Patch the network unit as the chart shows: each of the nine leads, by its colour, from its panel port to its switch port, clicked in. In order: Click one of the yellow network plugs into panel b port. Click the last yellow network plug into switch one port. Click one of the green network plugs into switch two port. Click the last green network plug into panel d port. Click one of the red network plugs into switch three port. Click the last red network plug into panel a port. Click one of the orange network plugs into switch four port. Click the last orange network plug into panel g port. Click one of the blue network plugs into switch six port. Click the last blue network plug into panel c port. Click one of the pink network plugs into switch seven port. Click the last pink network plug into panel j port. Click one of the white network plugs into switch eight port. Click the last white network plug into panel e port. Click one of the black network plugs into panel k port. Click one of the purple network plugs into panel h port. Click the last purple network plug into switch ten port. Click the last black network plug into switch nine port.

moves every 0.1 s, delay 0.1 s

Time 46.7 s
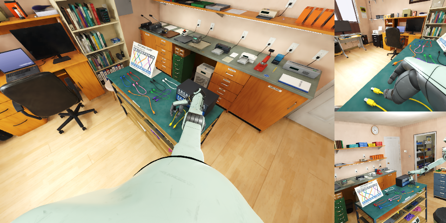C552 R514688387471582451414500550008t520536649i521576650m508552589r487548579e532620326 E515552

R491514486
R489516484499501500500
R490518484
R492518486499501501500
R494516490
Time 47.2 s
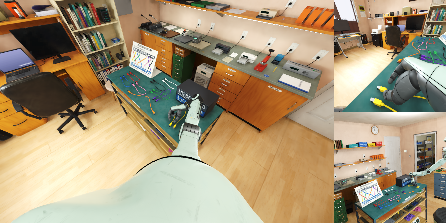C552 R510695379470581450414501552011t520534649i521577650m508552589r487548579e528633317 E515552

R496513494
R498507497
Rt499500500
hold
Rt498499500
Rt498502500i500498500
Rt498505500i500495500
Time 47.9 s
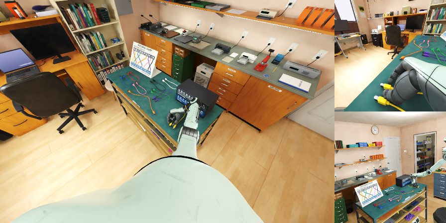C552 R508700377469581450415500552011t521535649i521577650m508552589r487548579e527636314 E515552

Ri500495500
Rt499506500i501494500
Rt498506500i501494500
Rt498506500i501494500
Rt498507499i501494500
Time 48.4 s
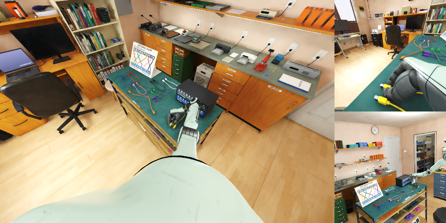C552 R508700376469581449415501552002t522540650i522569651m508552589r487548579e526636314 E515552

Rt498505498i500496499
Rt498510497i501492497m500500498r500500498
Rt499514495i502488495m500499496r500500496
Rt499515495i502487495
Rt499515495i502487495m500500496r500500496
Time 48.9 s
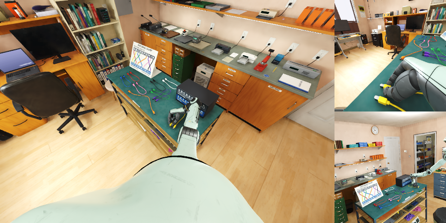C552 R508700376469581449415501552000t522542649i522568650m508552586r487548577e526636314 E515552

Rm500500496r500500497
Rm500500496r500500497
Rm500500496r500501497
R500500500
R499488500m500500496r500501497
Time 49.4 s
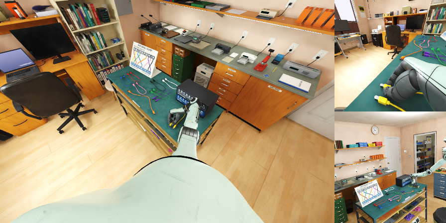C552 R508700376469581450415500552000t522542649i522568650m508552580r487549571e526636314 E515552

R500474501501501500500
R501463505501504502500t500513497i502487496m500501497r500501497
R502456508501508505500t501514496i503486495
R504451513501511507500m500502499r500502499
R505451514500511508500i502485495
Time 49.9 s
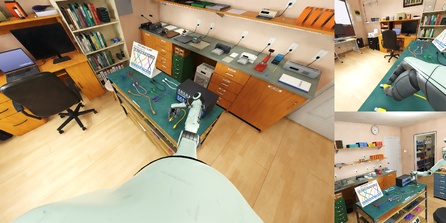C552 R508682379462580454420496560000t520543649i522568651m508553576r487551568e527639311 E515552

R507450514500511509500
R508449513500510508500
R510448512500509508500
R510448512499508508500
R511449511498508507500
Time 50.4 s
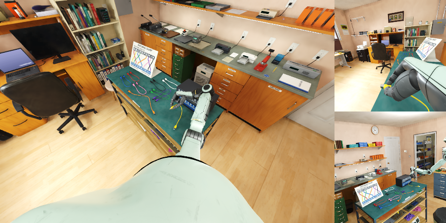C552 R511654387443574464434485573000t520543649i522568651m508554576r487552568e532637311 E515552

R512449510498507507500
R513449509499506507500
R513449508499506507500
R513449507498506506500t502512496i502487495
R513449507497506506500t502514496i502486495
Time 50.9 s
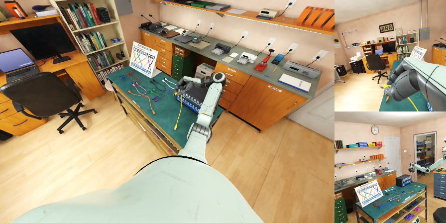C552 R517626392430565470446480582000t520543649i522568651m508554576r487552568e539629315 E515552

R514449506497505506500t502512496i502488496
R514450504497504506500t502513496i502487496
R514450503497505506500t501510497i501490497
R515450502497505506500t501508498i501491497
R515450501497504506500t501507498i501492497m500500501
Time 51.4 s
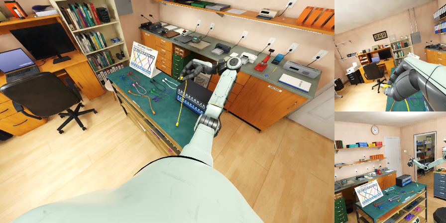C552 R524597395421556474456479588000t521542649i521568651m508554576r487552568e546618320 E515552

R515450501497504505500m500499502r500499501
R516450500496504505500t501507498r500499502
R517451498496505506500
R518451497496505506500m500500501
R519451496495505507500t501508498i501492498
